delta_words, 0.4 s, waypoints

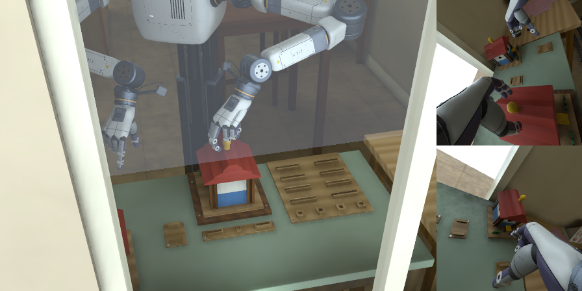R -288 866 1203, 0 100 0, -30 0 -95, 66, tips 15 -9 124, 15 100 125, 6 43 74, -10 40 66, -21 39 59. L -10 855 1241, 1 100 3, 74 -3 67, 60, tips 15 -9 125, 24 -84 125, 6 -84 126, -10 -40 66, -21 -39 59. Base. Camera 1066, -2 57 82, 100 4 0

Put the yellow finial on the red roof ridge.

R close 1t500500500i500502500m500500500r500500500l500500500 L right 7 up 28 near 3 tipaway 0 open 1t500500500i500500500m500499500r500500500l500500500 B500500500
